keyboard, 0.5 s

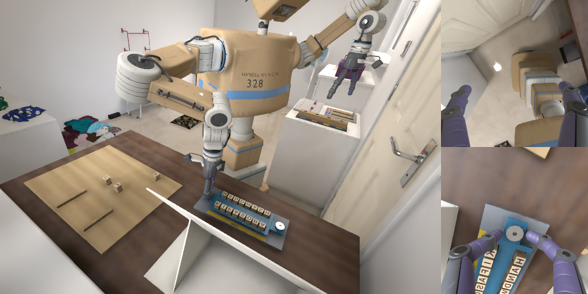R 11 504 505, 0 100 1, 18 -1 98, 34, tips 0 -25 146, 0 25 147. L 491 202 775, 0 100 0, -84 0 -54, 126, tips 0 75 146, 0 -74 147. Base. Camera 1292, 5 54 84, 100 -10 0

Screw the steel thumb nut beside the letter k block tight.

R> q59 x1
